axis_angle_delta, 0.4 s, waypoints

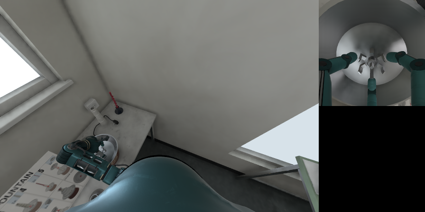R 304 380 128, 0 0 -100, -100 7 0, 65, tips 0 -41 152, 35 20 152, -35 20 152. Base. Head 0 51. Camera 106 0 838, 63 0 -78, 0 -100 0

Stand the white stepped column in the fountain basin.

position: 0.0 0.0 0.5; gripper: 7.0; thumb: 0.0 -0.2 0.0; index: 0.2 0.1 0.0; middle: -0.3 0.2 0.0
base: 0.0 0.0 0.0
